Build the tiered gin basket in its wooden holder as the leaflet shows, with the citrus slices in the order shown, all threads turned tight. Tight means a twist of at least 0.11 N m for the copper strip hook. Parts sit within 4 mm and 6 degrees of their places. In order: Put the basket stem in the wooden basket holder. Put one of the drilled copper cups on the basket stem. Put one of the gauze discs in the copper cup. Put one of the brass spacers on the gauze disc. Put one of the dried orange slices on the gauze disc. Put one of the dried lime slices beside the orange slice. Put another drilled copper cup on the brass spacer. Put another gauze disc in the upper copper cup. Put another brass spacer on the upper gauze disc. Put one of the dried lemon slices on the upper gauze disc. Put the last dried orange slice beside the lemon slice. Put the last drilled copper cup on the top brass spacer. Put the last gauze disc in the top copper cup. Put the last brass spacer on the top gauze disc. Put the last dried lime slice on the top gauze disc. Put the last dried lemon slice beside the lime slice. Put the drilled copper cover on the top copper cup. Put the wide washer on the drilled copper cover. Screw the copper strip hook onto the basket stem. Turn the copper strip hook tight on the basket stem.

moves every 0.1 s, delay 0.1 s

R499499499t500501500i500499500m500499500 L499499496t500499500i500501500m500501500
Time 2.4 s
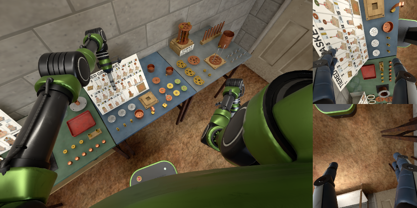C562 R615716348500600500467500594126t500425646i512574647m488574647e566651290 L437668383500600499533499406126t500575645i512426647m488426647e438580319 E481562

R500499504504503497500t500509500i500491500m500491500 L494502497500497501500t500491500i500509500m500509500
R501500514510509493500t500512500i500488500m500488500 L485506497501492502500t500488500i500512500m500512500
R500499526519517488500t500511499i500489499m500489499 L471513495501484504500t500489500i500511500m500511500
R498495536527526485500t500510499i500490499m500490499 L457520492501475507500t500489500i500511500m500511500e478535488
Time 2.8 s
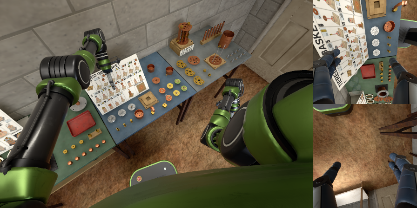C562 R616716351504600506472496596111t500435646i512563647m488563647e566651289 L435669383499600500538500407112t500565646i512436647m488436647e437582319 E481562

R492487542533534485500t500511500i500489500m500489500 L445527488501468509500t500489500i500511500m500511500e474556479
R487478543536540487500t500512500i500488500m500488500 L454523487501472508500t500489500i500511500m500511500e480552479
R486478533530535492500t500512500i500488500m500488500 L471514488t500489500i500511500m500511500
R491485518519522496500t500504500i500497500m500497500 Lt500500499i500500499m500500499
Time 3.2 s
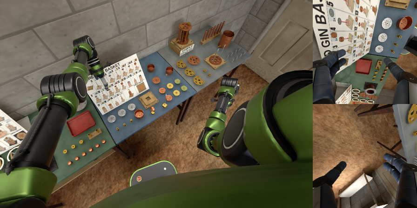C562 R614712365528590533505464593084t500449645i512550647m488550647e562653285 L420677381490600498564505423086t500552646i512449647m488449647e431596313 E481562

R496493507509510499500t500514499i500489500m500489500 Lt500492500i500506500m500506500
Rt500503500i500497500m500497500 L501499497500499501500t500496500i500504500m500504500
R500499500t500513499i500489499m500489499 Lt500495500i500505500m500505500
Rt500497500i500501500m500501500 Lt500492500i500507500m500507500
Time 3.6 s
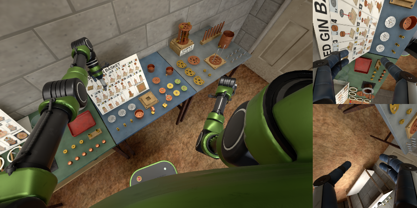C562 R613709369535585539517453587066t500458645i512542647m488542647e560654283 L418678380489599498567506426074t500546646i512455647m488455647e429601311 E481562

L499498497t500482498i500514499m500514499
Lt500501500i500501500m500501500
Li500496500m500496500
R499498497
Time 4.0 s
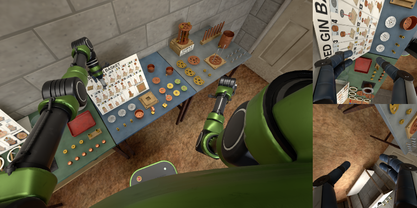C562 R613709369535585540517453587069t500456645i512542647m488542647e560654283 L418678380489599498567506426059t500538645i512462646m488462646e430600312 E481562

hold
Lt500501500
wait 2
R495492503504505499500 L491498500503493504500
R490485509508511499500 L481498504505483509500
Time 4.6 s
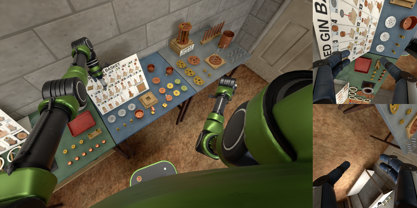C562 R613709369535585539517453587069t500456645i512542647m488542647e560654283 L418678380489599498567506426070t500544646i512457646m488457646e429600312 E481562

R481476515514519500500 L468499504508470514500
R473469519518526502500 L458499500511459517500
R463464518521532506500 L454500487512451516500
R456462516523536510500 L453501471513446512500
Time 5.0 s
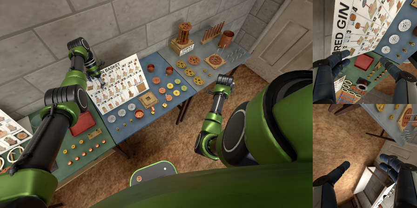C562 R609704372541581542528445579069t500456645i512542647m488542647e558654282 L411678382478598500579518442070t500544646i512457646m488457646e428608307 E481562

R449464510521539515500 L458503450512446506500
R445467505519540519500 L464503432512448502500
R441471499515539524500 L473503419510454498500
R438476494511538527500 L481502412510459495500
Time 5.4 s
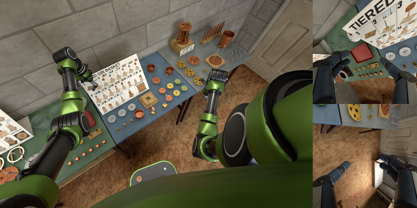C562 R593691378550576541565435540069t500456645i512542647m488542647e555655279 L395679370467594495594533506070t500544646i512457646m488457646e425629289 E481562

R436482489506537530500 L488499410509465494500
R435486486501536532500 L493497409509468493500
R435489483496535533500 L497493409509470493500
R437492482492534534500 L498490410510470493500
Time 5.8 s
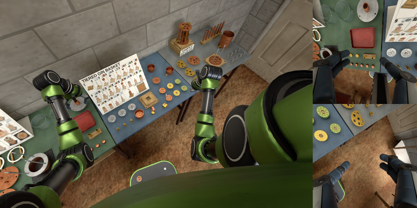C562 R573685375540587529591458501069t500456645i512543647m488543647e554655278 L390679342475597494584525548070t500544646i512457646m488457646e428647264 E481562

R442494482489531531500 L498487415512469494500
R450496483488527528500 L496485423514468495500
R461498487489521522500 L493485439513470497500
R471499490491516517500 L491487455512475498500
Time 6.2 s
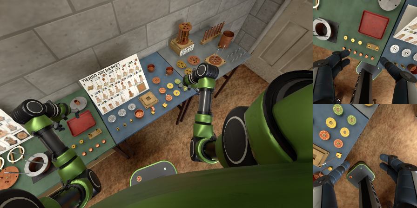C562 R553683370515598509595489470069t500456645i512543647m488543647e553655278 L389675315484599501563510577070t500544646i512457646m488457646e437655240 E481562

R483500494494510511500 L493491474508483499500
hold
R497500499
hold
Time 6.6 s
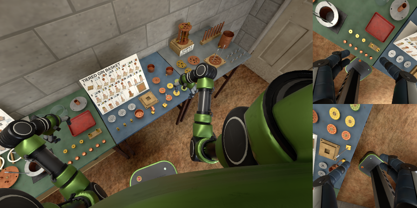C562 R544683367500600500590500457069t500456645i512543647m488543647e553655279 L386672304485599508544500590070t500544646i512457646m488457646e443656232 E481562

hold
hold
hold
L500499498
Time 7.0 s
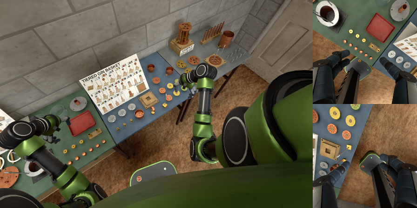C562 R544683367500600500590500457069t500456645i512543647m488543647e553655278 L386672304485599508544500590070t500544646i512457646m488457646e444656231 E481562

R502500499 L500499497
hold
hold
hold
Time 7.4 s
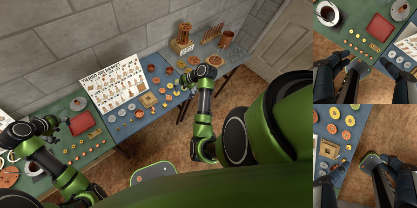C562 R545683367500600500590500457069t500456645i512543647m488543647e553655278 L386672303485598508544500590070t500544646i512457646m488457646e444656231 E481562

hold
B501498501
B506492504
B512483509
B518475514
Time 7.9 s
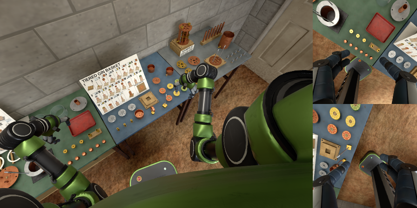C562 R545683368500600500590500457069t500456645i512543647m488543647e554655279 L387672304485599508544499590070t500544646i512457646m488457646e444656232 E481562

B524467518
B529460521
B533454524
B536451527
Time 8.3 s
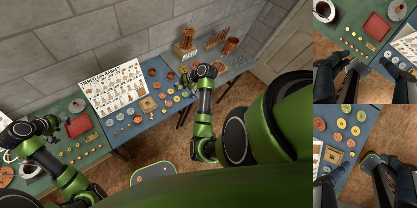C562 R545683368500600500590500457069t500456645i512543647m488543647e553655280 L387672304485599508544500590070t500544646i512457646m488457646e444656232 E481562

B539448528
B540447529
B540447529
B538449528
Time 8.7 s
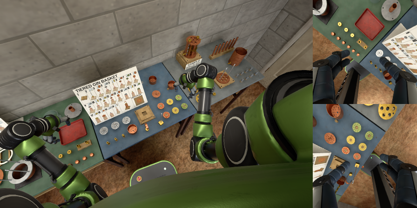C562 R544683368500600500590500457069t500456645i512543647m488543647e553655279 L386672303485598508544500590070t500544646i512457646m488457646e443656231 E481562

B536451526
B532455524
B528461521
B523468518
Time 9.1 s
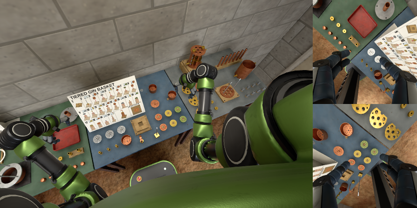C562 R544683367500600500590500457069t500456645i512543647m488543647e552655277 L386671303484598508544500590070t500544646i512457646m488457646e443656230 E481562

B518476514
L498500497 B512484509
hold
hold
